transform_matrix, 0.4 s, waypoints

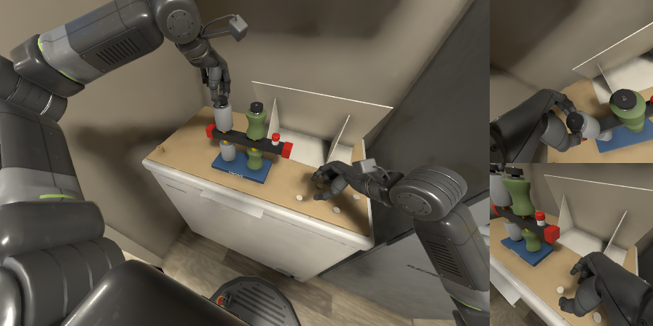R 420 -40 959, -13 48 -87, 97 26 0, 32, tips 16 15 124, 15 79 125, 6 43 74, -10 40 66, -22 39 59. L 487 285 1138, -1 0 -100, -99 -16 1, 38, tips 15 -20 124, 23 -73 126, 6 -74 126, -10 -40 65, -21 -39 59. Base. Head 23 44. Camera 97 34 1355, 61 29 -74, 40 -92 -2
right matrix: -0.224 0.966 -0.126 0.420 0.836 0.257 0.485 -0.040 0.501 0.004 -0.865 0.959; gripper: 0.032; thumb: 0.016 0.015 0.124; index: 0.015 0.079 0.125; middle: 0.006 0.043 0.074; ring: -0.010 0.040 0.066; little: -0.022 0.039 0.059
left matrix: 0.163 -0.987 -0.009 0.487 -0.987 -0.163 0.001 0.285 -0.003 0.009 -1.000 1.138; gripper: 0.038; thumb: 0.015 -0.020 0.124; index: 0.023 -0.073 0.126; middle: 0.006 -0.074 0.126; ring: -0.010 -0.040 0.065; little: -0.021 -0.039 0.059
base: 0.000 0.000 0.000
head: 0.409 0.769

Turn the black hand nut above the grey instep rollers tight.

right matrix: -0.224 0.966 -0.126 0.421 0.836 0.257 0.485 -0.041 0.501 0.004 -0.865 0.958; thumb: 0.016 0.015 0.125; little: -0.022 0.039 0.060
left matrix: 0.607 -0.795 -0.003 0.488 -0.795 -0.607 -0.003 0.283 0.000 0.005 -1.000 1.138; little: -0.021 -0.040 0.059
